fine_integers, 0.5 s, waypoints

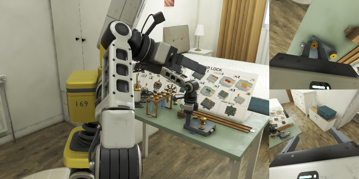R 252 -294 492, 90 13 -42, 24 -95 22, 110. L 448 238 43, 0 0 -100, 42 91 0, 24. Base. Camera 65 -882 652, 7 94 -34, 100 -8 0
25155,-29365,49180,25503,5056,16677,11000,44780,23775,4251,6801,30658,48,2381,0,0,0

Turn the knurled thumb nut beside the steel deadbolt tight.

25240,-29290,49182,25503,5056,16678,11000,44668,23617,4251,6907,30654,-53,3881,1,3,-1
